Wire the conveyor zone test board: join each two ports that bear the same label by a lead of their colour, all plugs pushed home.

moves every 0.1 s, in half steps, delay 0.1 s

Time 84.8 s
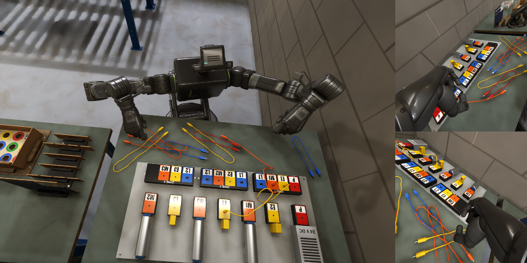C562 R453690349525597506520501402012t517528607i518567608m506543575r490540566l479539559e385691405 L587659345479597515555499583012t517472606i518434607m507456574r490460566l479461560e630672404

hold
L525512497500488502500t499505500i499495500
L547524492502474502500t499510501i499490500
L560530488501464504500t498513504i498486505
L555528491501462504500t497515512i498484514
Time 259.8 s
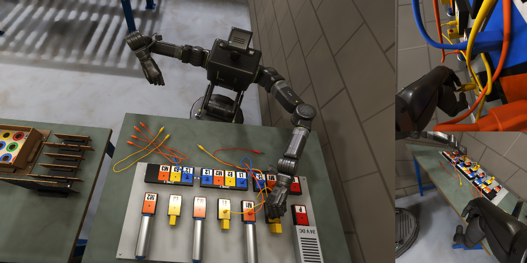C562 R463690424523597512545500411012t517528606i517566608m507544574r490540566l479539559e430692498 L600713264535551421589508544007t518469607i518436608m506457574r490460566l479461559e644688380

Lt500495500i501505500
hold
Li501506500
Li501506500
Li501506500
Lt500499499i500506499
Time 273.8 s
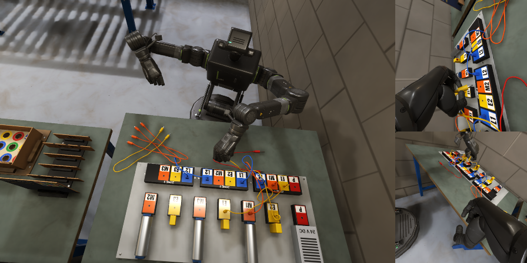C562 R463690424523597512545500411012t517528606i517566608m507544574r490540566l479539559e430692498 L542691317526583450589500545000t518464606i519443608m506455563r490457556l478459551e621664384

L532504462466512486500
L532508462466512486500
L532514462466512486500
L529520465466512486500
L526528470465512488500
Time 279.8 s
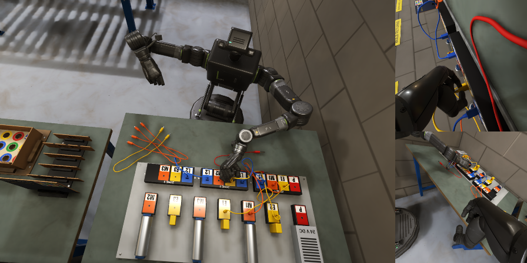C562 R463689424523597512545500411012t517528606i517566608m507544574r490540566l479539559e430692498 L553717301525540412596501528002t518466606i518443608m506455563r490457556l478458550e636682379

L503496501t500499500i500500501
Lt500501500i500499500
R506500498 L502494506t499502499i500499499
R525504486500502500500 L495472531t499503500i500498499
R550508471501504497500 L487444559503498501500i500498499e495456512
R576512456501506497500 L487426563509494503500t500505501i499493500m500501504r500501504l501502503e492444515
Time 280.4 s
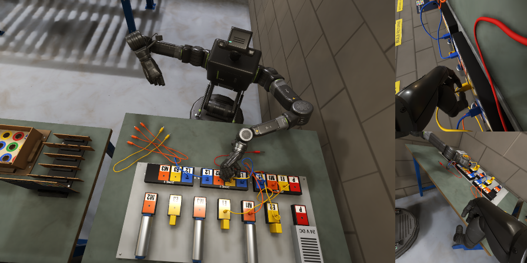C562 R465690423523597512544500410012t517528606i517566608m507544574r490540566l479539559e430692497 L553714303525540412596501528005t518468606i518441608m506455563r490457556l478458550e637680379

R592514447503508495500 L489422552519488506500t499503500m500502507l500501503e482446516
R597516441503510495500 L496426539526482508500i499496500m500502507r500502507l500501504e476448516
R600518438502512493500 L498428534531478511500m500500506r500500504l500501502
R599514441500512494500 L500426534530478514500m500500505r500499503l501502504
R598516445500510494500 L502430537530478514500r500500502
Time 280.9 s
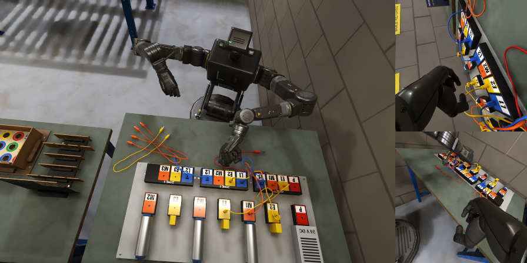C562 R487694409528595512538501407012t517528606i517566608m507544574r490540566l479539559e431688484 L551696315532555423592501539012t517472606i517434608m506457571r490459562l478460555e633666384

R601516442501510496500e519476422 L502430539530478514500r500500502l501501503
R599516443501512496500e527474420 L501432542528478516500
R599516441500512494500e531474421 L501432542527478519500r500501501l501500502
R599516441500510494500e537476419 L502430544527478519500
R597516443500510494500 L501432542525478519500r500501501
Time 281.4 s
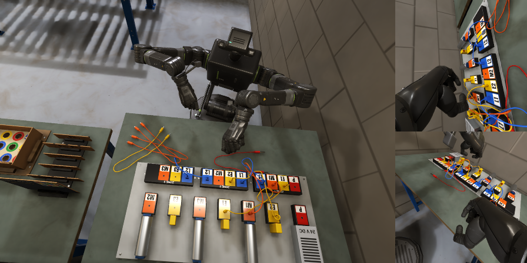C562 R512699394534594511529501404012t517528606i517566608m507544574r490540566l479539559e437682464 L551679326536577447582501557012t517472606i517434608m506457574r490459565l479461559e627657388

R599514441500512494500 L501432542526478521500
R597516443500512494500 L501434542524478522500e475472519
R597516441500512494500 L503432541524478522500e478470524
R597516443500510494500 L502432544522478522500
R597514441500510494500e573486428 L501434542520478523500
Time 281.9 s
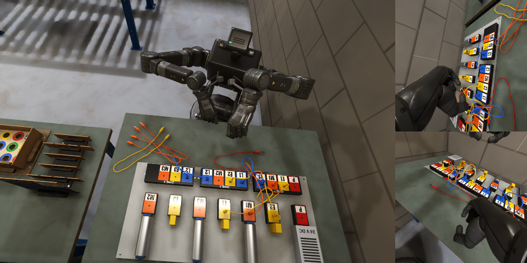C562 R538703378539591509520501402012t517528606i517566608m507544574r490540566l479539559e450677443 L550663338528592472570501572012t517472606i517434608m506457574r490459566l479461559e621650393

R597516441498512494500e581486432 L501434542521480525500
R597516441498512494500e586492434 L501434542521478525500
R599514443498512494500e590496439 L502430546519478525500
R595516444500512494500e593504443 L502436544517478526500
R595516442500512494500e595510448 L500432544516478529500
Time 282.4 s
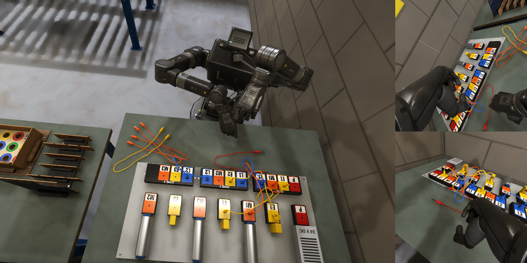C562 R563708363545589505511501401012t517528606i517566608m507544574r490540566l479539559e471674426 L550646349510599494554500584012t517472606i517434608m506457574r490459566l479461559e617643399

R594522440500512494500e598514453 L499434542516478529500
R592526441498510494500 L500432544514478529500
R583538450498510494500 L499438542513480527500
R560550464498510494500 L500446538510482524500
R531554479 L499460528506488517500
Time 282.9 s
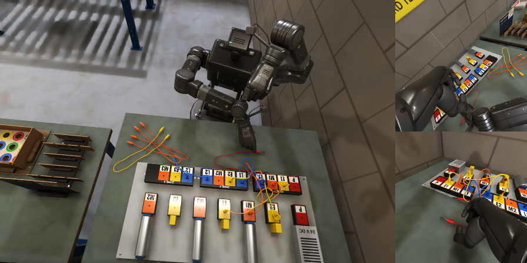C562 R587715348549587502502501400012t517528606i517566608m507544574r490540566l479539559e496678415 L549630360484598507537500593012t517472606i517434608m506457574r490459566l479461559e615638405

R510542491 L497478516503494510500
R501524497
R496508501
hold
R499498503
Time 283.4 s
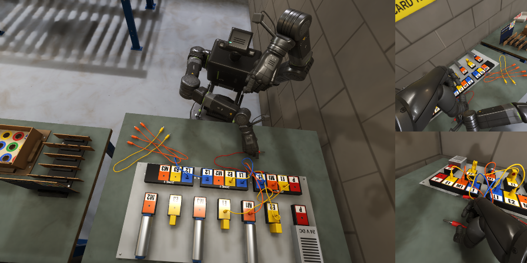C562 R592724345551586500499500400012t517528606i517566608m507544574r490540566l479539559e500683412 L548624364475596509532500595012t517472606i517434608m506457574r490459566l479461559e614636407

hold
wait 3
R497496503 L496498506
hold
L496498506
hold
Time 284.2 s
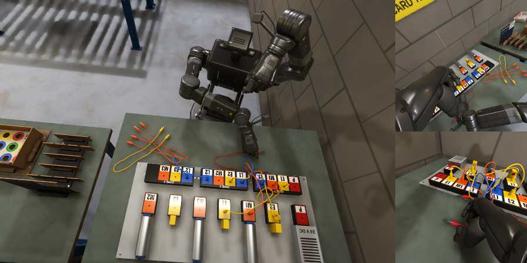C562 R592724345551586500499500400012t517528606i517566608m507544574r490540566l479539559e500683412 L548625364475596509532500595012t517472606i517434608m506457574r490459566l479461559e614636407

hold
R503508501
R505518503500496500500
R506528504500494500500
R505528503e498538494
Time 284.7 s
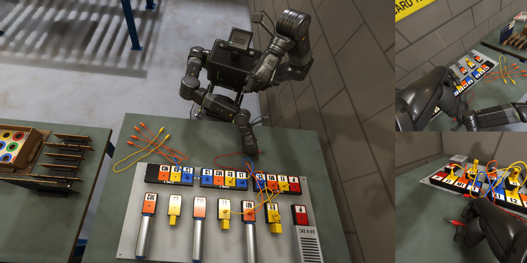C562 R593727345551586501501500400012t517528606i517566608m507544574r490540566l479539559e500685412 L548624364475596509532500595012t517472606i517434608m506457574r490459566l479461559e614636407

R503522503497498499500e496536495
R501512502e497530497
R499504503e497516499
R499500503500500500500e501508497
hold
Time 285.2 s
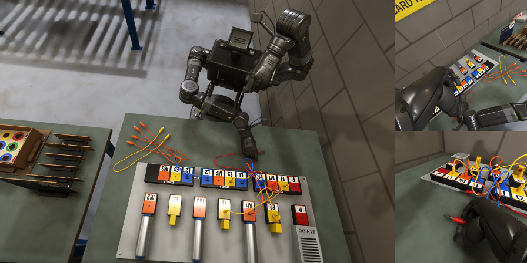C562 R593732345551586501502499400012t517528606i517566608m507544574r490540566l479539559e500691411 L548624364475596509532500595012t517472606i517434608m506457574r490459566l479461559e615636407

R499498503
hold
Rt500505500i501495500
hold
Ri501495500
Ri501495500
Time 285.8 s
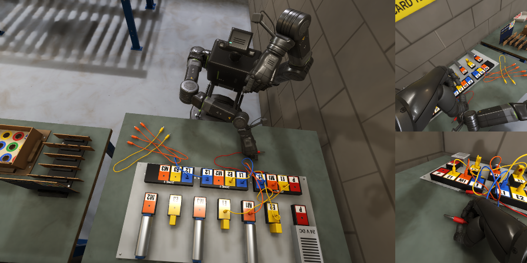C562 R593732345551586501502500400007t518531606i518562608m507544574r490540566l479539559e500691411 L548624364475596509532500595012t517472606i517434608m506457574r490459566l479461559e614636407

Ri500495500
Rt500502500i500495500
Rt500502498i500496497
Rt501512493i502488492m500500497r500500498l500501498
Rt502521487i504481486r500500497l500500497
